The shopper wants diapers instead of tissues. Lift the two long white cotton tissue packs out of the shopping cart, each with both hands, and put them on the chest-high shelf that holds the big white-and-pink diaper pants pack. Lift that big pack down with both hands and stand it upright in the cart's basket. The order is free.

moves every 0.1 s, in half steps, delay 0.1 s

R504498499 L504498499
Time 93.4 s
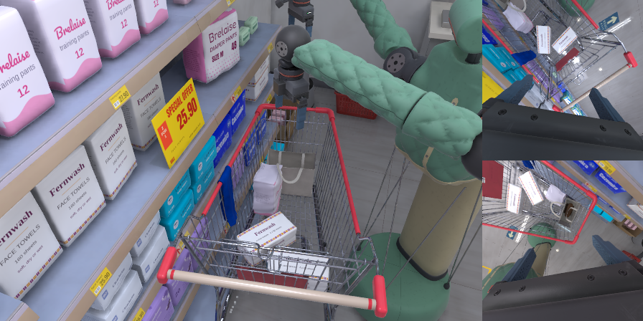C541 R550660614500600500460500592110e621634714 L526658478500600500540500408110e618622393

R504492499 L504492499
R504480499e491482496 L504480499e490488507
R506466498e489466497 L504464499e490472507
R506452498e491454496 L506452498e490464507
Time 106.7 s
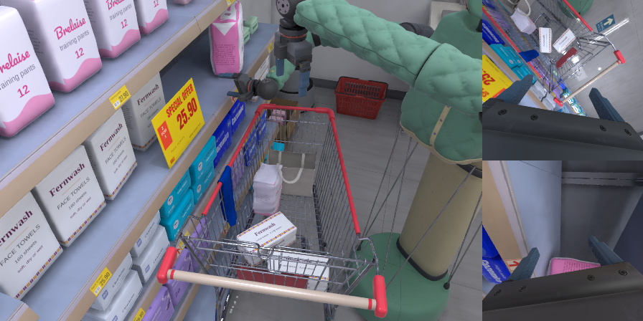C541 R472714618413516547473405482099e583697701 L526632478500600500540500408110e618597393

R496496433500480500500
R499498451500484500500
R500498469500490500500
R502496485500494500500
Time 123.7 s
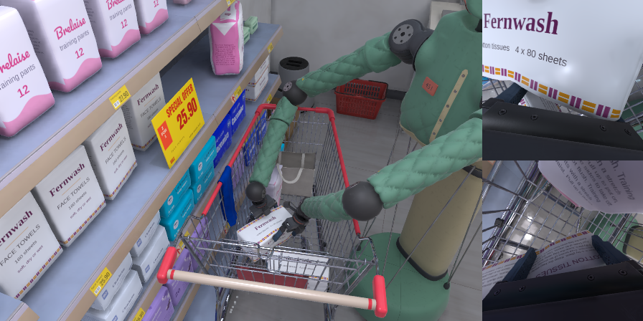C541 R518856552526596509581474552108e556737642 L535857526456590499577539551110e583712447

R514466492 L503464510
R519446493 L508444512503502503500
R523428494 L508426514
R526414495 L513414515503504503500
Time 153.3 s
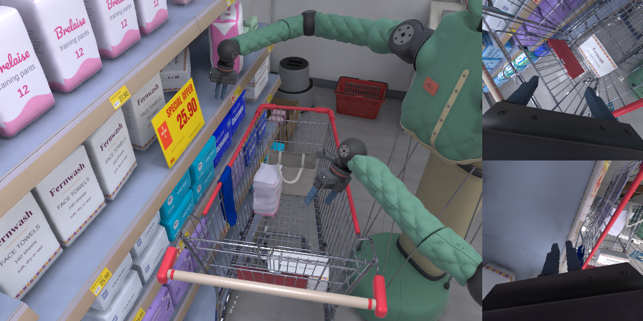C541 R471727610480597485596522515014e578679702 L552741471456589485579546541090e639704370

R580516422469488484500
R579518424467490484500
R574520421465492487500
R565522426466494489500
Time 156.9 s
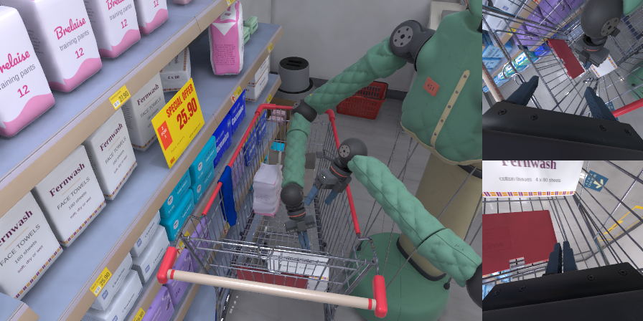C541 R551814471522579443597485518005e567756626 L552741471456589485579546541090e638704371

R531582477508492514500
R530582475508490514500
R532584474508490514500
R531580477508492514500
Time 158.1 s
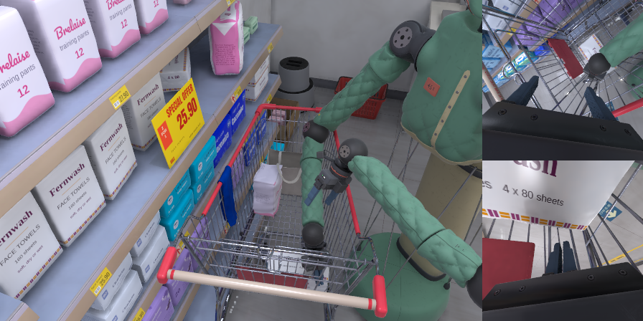C541 R564849461513589455595501531005e576768606 L552741471456589486579546541090e638704370

Re488492493
Re466478491
Re451464489
Re448458485
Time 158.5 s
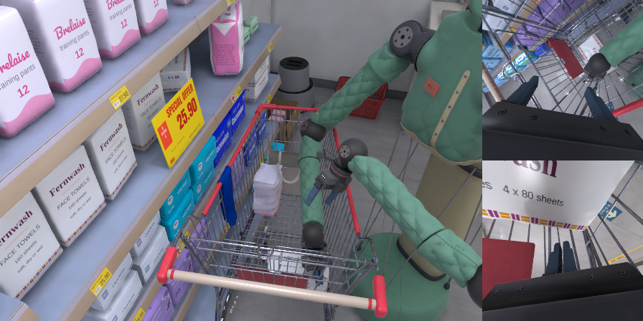C541 R564849461513589455595502530005e570763605 L552741471456589486579546541090e638704370

Re450458483
Re449458481
Re450458478
Re452456476
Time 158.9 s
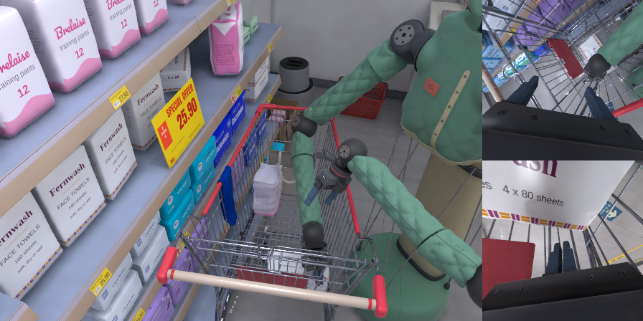C541 R564849461513589455595502530005e559754603 L552741471456589486579546541090e638704371

Re455456473
Re457456471
Re473470476
hold
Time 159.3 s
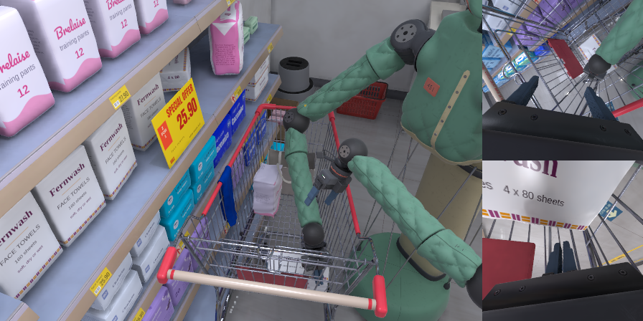C541 R564849461513589455595502530005e551746599 L552741471456589486579546541090e638704371

hold
hold
R501500502 L501498504
R501510504 L500500506
R503520503501498502500 L497502511500498500500
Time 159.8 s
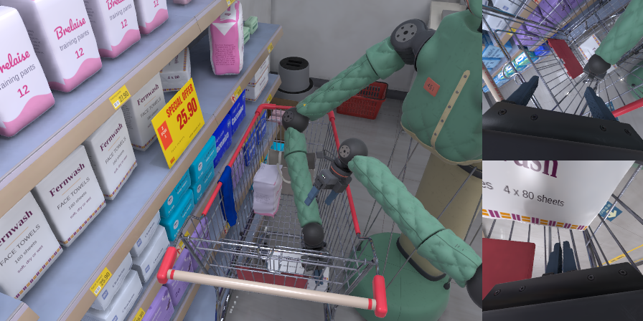C541 R564850461513589455595502531005e552746599 L552741471456589486579546541090e638704371

R505528505 L495506518500496500500
R504534505498498501500 L494510522499496498500
R504538507498496501500 L493512527499496498500
R503536512502496501500 L492512529501496498500
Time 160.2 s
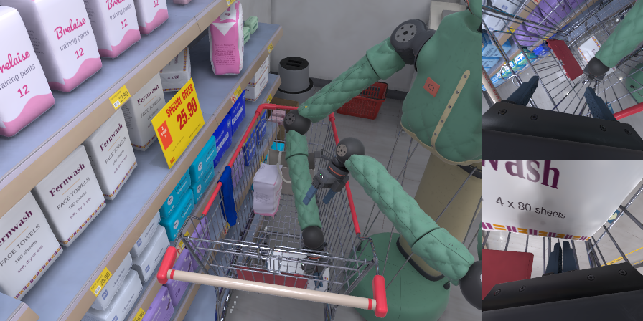C541 R564857462513588455595502532005e554749597 L551743474457589484578545543090e634707375

R502532522507494502500 L492512529501494498500
R499528542516490504500 L492514529499494498500
R497526563524488504500 L492514529500496500500
R494522576530486504500 L492512529500496500500
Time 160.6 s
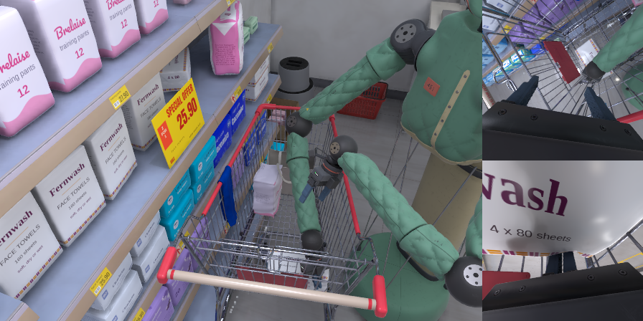C541 R564864468514592463593501538005e554749597 L549747480459590483577544547090e628710380

R494522585533484505500 L492512529499494498500
R490520584531484506500 L492514529499494498500
R483518581528484505500 L492514529501494498500
R472514580522486504500 L491512527
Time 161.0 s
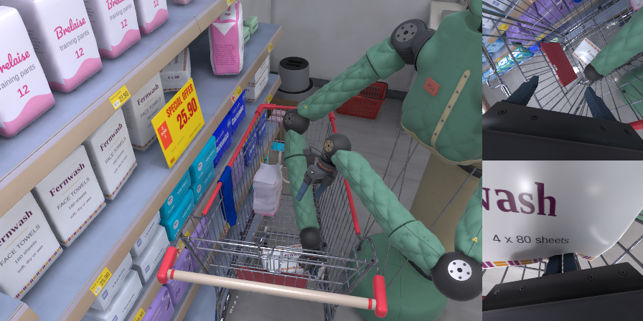C541 R562868484513598486588495548005e551745598 L547750486461590482575543550090e623714386

R462512581516488504497 L491512527499496498500
R455508579509490504500 L492512529499494498500
R454504575507492502500 L492514529499494498500
R463504562507492502507 L493512527500496500500
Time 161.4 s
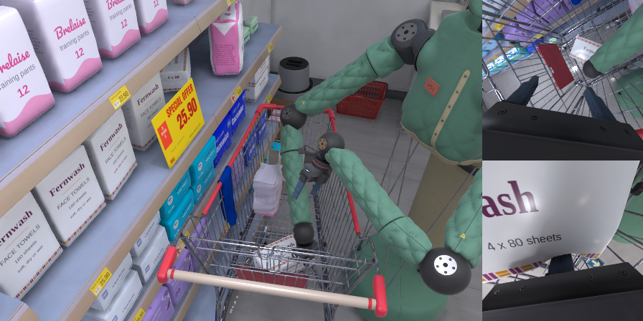C541 R554870500512599497584492554000e549742606 L544754492463591480574541553090e619717392

R481502530 L494510524502496499500
R498500507502498501500 L496508516
R507500494 L499504511500498500500
R509500489 L502500506500498500500
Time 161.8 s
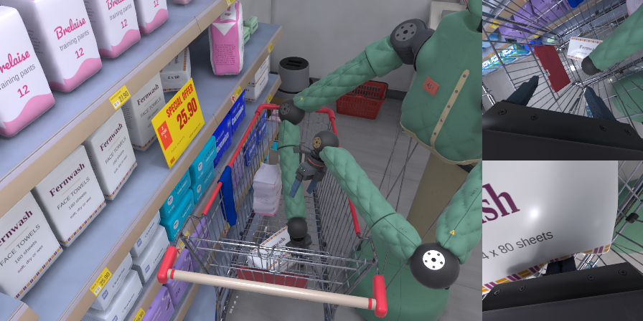C541 R551870506511599500582491557004e548741607 L542757497464591480573541555090e616719396

hold
L502496499
hold
hold
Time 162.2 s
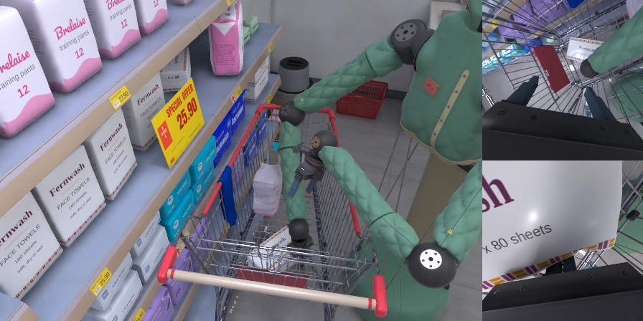C541 R552871505511599500582491557004e549741607 L542757498465591480573540556090e616719396

hold
Le496492499
Le485466492
Le475440486
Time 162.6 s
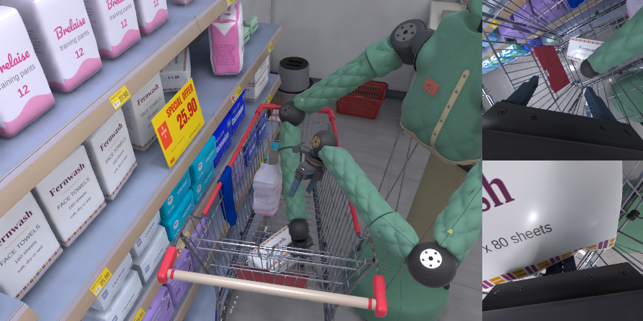C541 R552871505511599500582491557004e549742607 L542757498464591480572541556090e614716395

Le471428485
Le472426487
Le473426491
Le474428495
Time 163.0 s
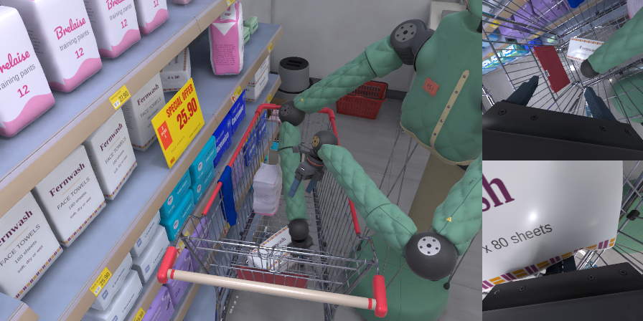C541 R552870505511599500582491557004e549741607 L542757497464591479572541556090e608700392

Le473426499
R502496499 Le475430501
Le474426505
Le474424509
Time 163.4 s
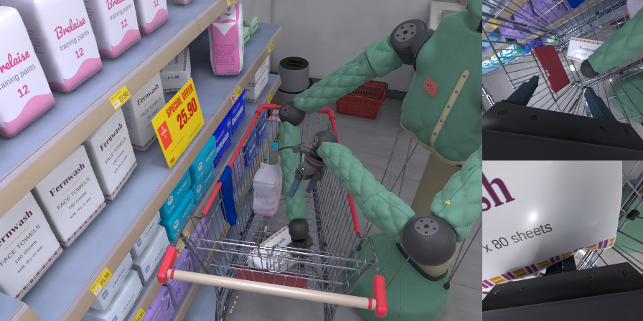C541 R552870505511599500582491557004e548741607 L542757497464591479572541556090e602683392

L502496501e476428511
Le477430515
Le476424519
Le477422521
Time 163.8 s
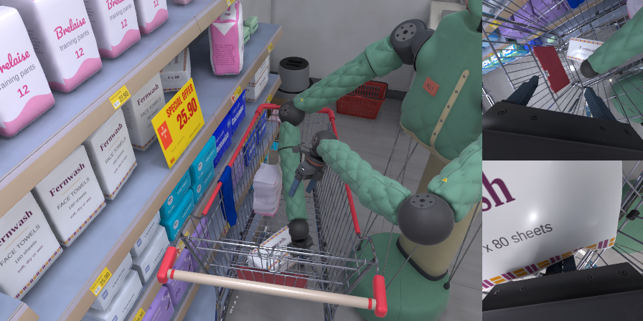C541 R552870505511599500582491557004e549741607 L542757498464591480572541556090e597665396

Re502508493 Le478426525
Le479426529
Le480428533
Le481432536
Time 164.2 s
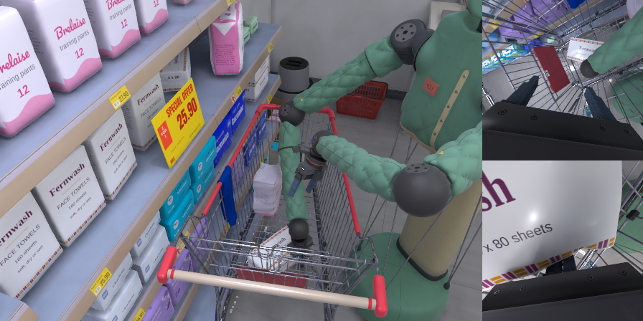C541 R552870505511599500582491557004e549742607 L542757498464591480572541556090e592648402

Le481428543
Le483430542
Le484434546
Le485436550
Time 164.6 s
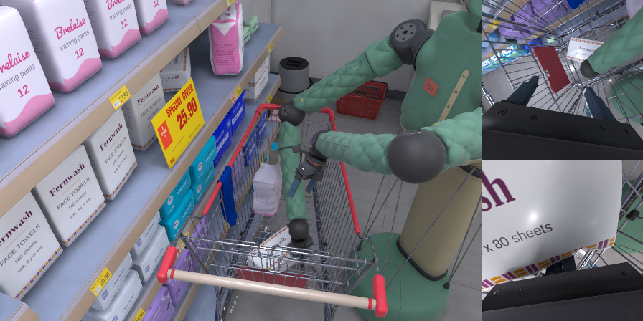C541 R552870505511599500582491557004e549742607 L542757498464591480572541556090e588631411

Le486436554
Le489448549
hold
hold
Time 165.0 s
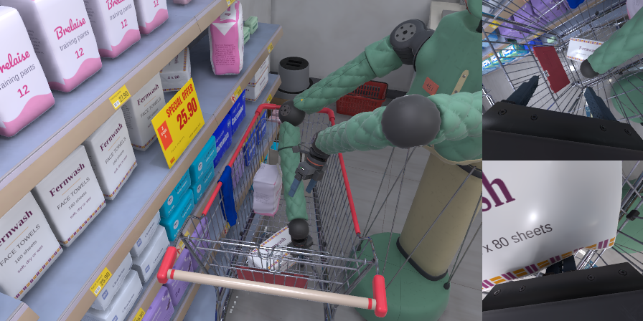C541 R552870505511599500582491557004e549742607 L542757498465591480572541556090e586619421

hold
hold
Le493488521
Le491472536
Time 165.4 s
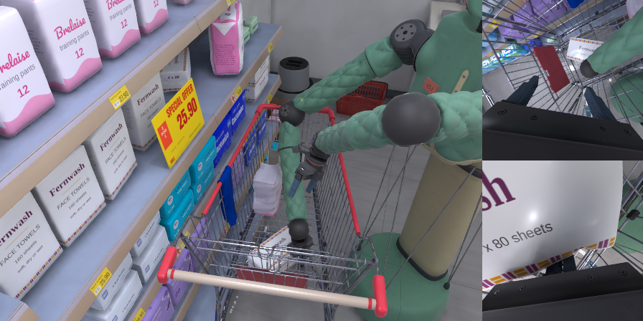C541 R552870504511599500582491557004e549742607 L542757497465591480573540556090e586618423

hold
hold
hold
hold
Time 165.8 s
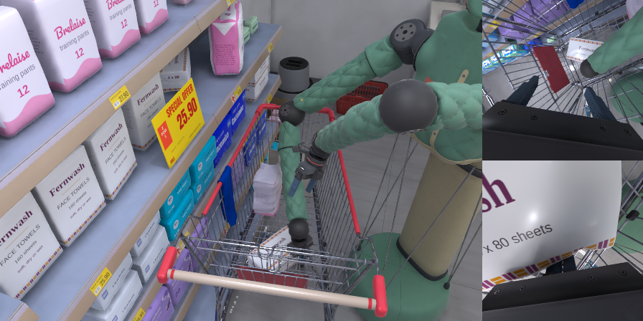C541 R552870505511599500582491557004e549742607 L542757498465591480573541556090e586615425

R502494499500500500504 L503498497
R502484499 L504500499501500498500
R503470497500500500507 L504504501503500497500
R505454495 L504510501505498495500
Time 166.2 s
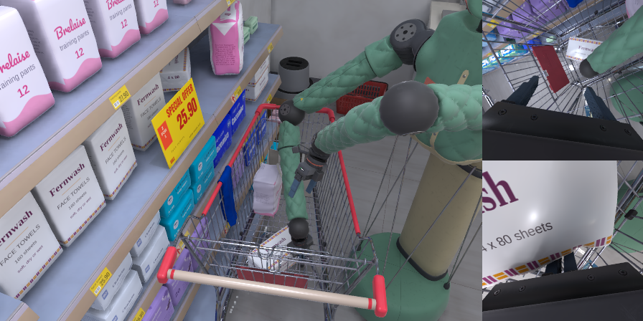C541 R552867504511599500582491557011e548740608 L542758498466592481573539556090e586616424

R507440494500500500508 L506518500504498493500
R505430496 L506524500506500492500
R497432505499498498516 L506532500506500492500
R485436514496498495500 L506542500505500495500
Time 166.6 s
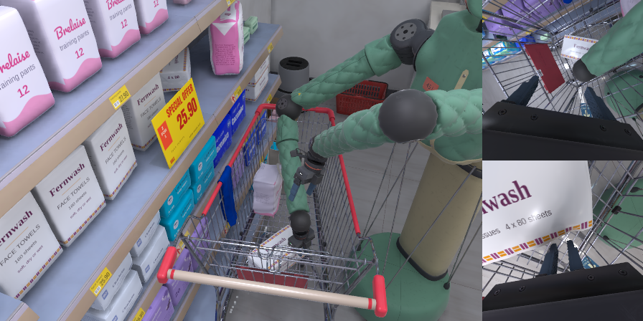C541 R552854504512599500582491557035e545735613 L543763498472595484575532558090e585621422

R473446528495500491523 L506556498503498497500
R462460544495500489500 L503568497
R452470553493500490521 L503580497502500499500
R449476554490498488500 L504584499
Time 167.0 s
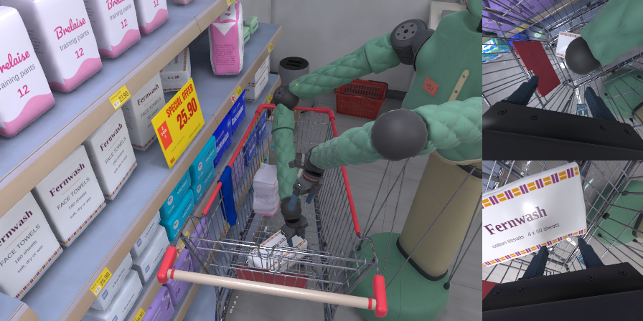C541 R544845513519598495581487558077e544729625 L543779498474595486575530559090e582635421

R452484551492498488513 L506582498
R454492550492500488500 L508584500
R457500547493500490509 L511586501
R457504545493500491500 L511584503
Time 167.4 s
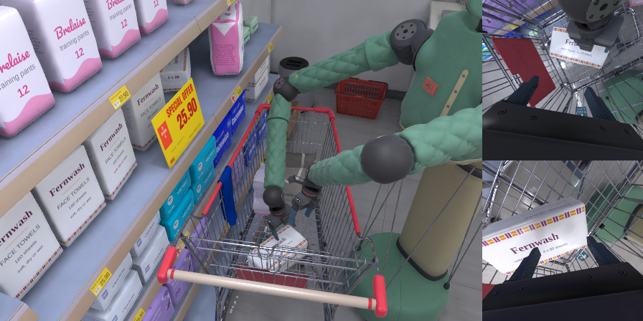C541 R533843524528596489579484559099e545726635 L544798498474595486575529559090e580653422

R462506542493498491508 L511584501
R465506539493498491500 L511584501
R471504531496500493503 L513584503
R481500522496500495500 L515582502
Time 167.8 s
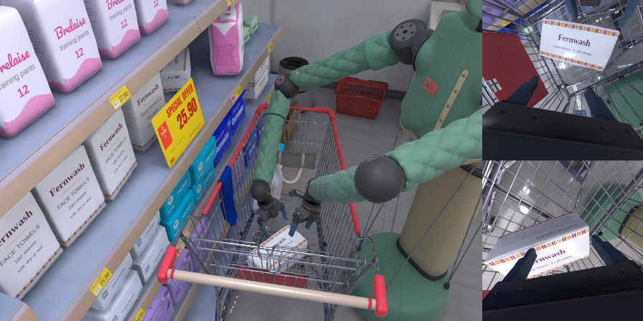C541 R525845533534593485577481561110e547725640 L546817499474595486575529559090e580671424

R489500513 L516582500
R495500505 L516578498
L515574500
L515568500
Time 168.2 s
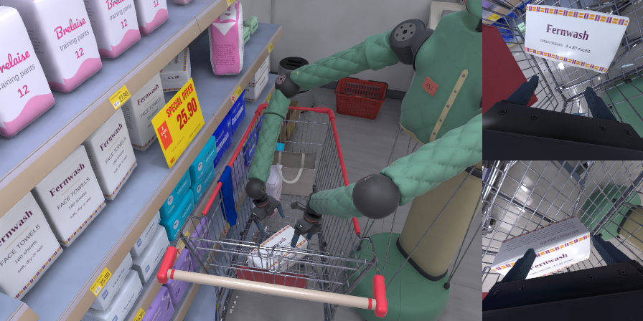C541 R523845534535592484577481561110e547726640 L549836499474595486575529559090e582688425

L512550499
L510534499
L506518500
L504506499
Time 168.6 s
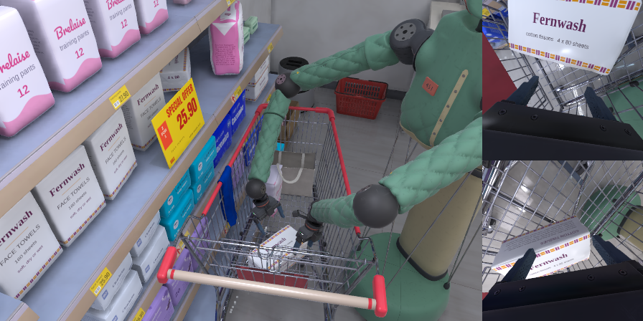C541 R523846534535592485577481561110e547726640 L551844499473595486575530559090e584695427

hold
hold
hold
R502500501 L502502499
R502510501 L502510501
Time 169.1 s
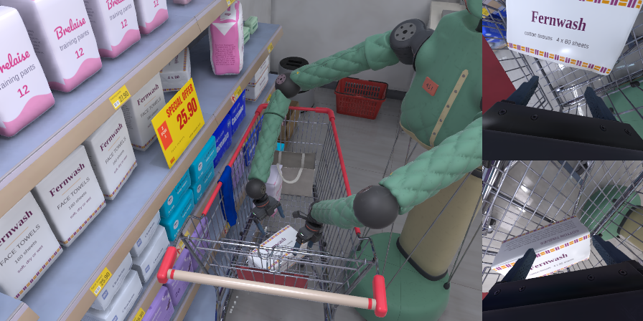C541 R523846534535592485577481561110e547726640 L551845498473595486575530559090e584696427

R504524499 L502524501
R504538499 L501540502
R502550499 L501552502
R504554499 L501556502
